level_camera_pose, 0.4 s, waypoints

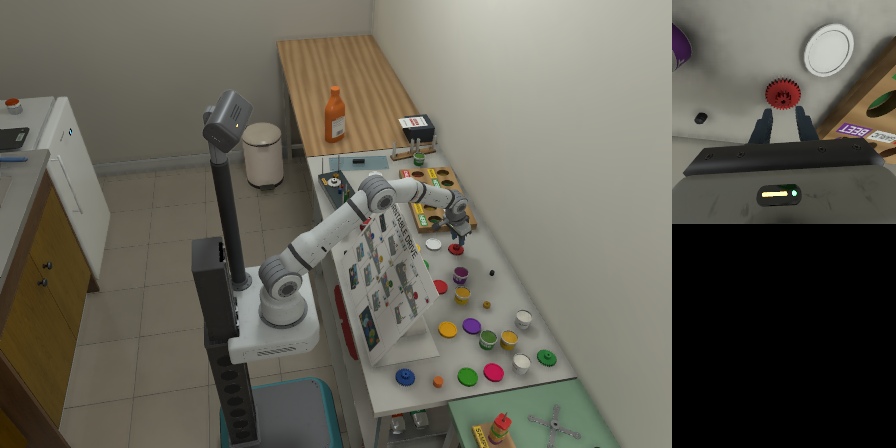R 489 1403 1460, 23 96 13, -50 0 87, 33. Base. Camera 1462, 1 67 74, 100 -1 0
R622851615523596513450500587033 B500500500

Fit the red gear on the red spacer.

R622858615
